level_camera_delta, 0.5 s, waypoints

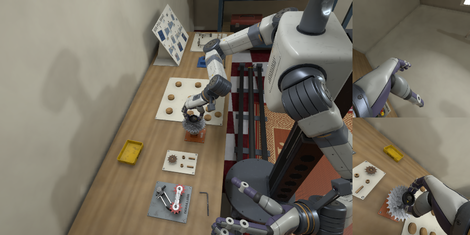R 11 763 686, -3 100 1, -97 -3 24, 40, tips 15 18 124, 24 73 125, 6 73 125, -10 43 56, -22 42 51. L 67 442 166, -86 -14 49, 42 35 84, 96, tips 15 12 123, 21 -106 124, 4 -106 125, -13 -107 122, -28 -104 102. Base. Camera 890, -7 74 67, 100 9 0

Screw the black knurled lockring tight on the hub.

R499501500500422499510t500496500i500505500m500506500r500497507l501498507 L500500500 B500500500
